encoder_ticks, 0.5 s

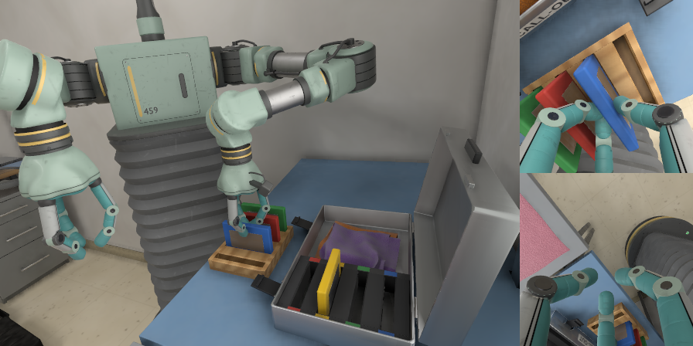R joints 99 34 -101 103 -114 100 53, 493 -154 977, -1 0 -100, -96 28 1, 22, tips 0 -19 146, 16 10 147, -17 9 147. L joints 86 32 -103 122 -130 95 21, 395 114 877, 0 0 -100, 75 -66 0, 8, tips 0 17 146, 6 -8 143, -6 -8 143. Torso joints 376. Base. Camera 943 16 1204, -91 23 -35, 29 95 -11
3179,2439,901,3220,748,3182,2656,22,0,-19,146,16,10,147,-17,9,147,3030,2415,879,3434,573,3127,2286,8,0,17,146,6,-8,143,-6,-8,143,376,0,0,2048

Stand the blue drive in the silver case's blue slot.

3179,2439,901,3221,748,3182,2656,22,0,-20,147,17,10,147,-17,10,147,3049,2416,891,3442,591,3141,2286,0,0,-3,136,-1,8,136,0,7,136,376,0,0,2048
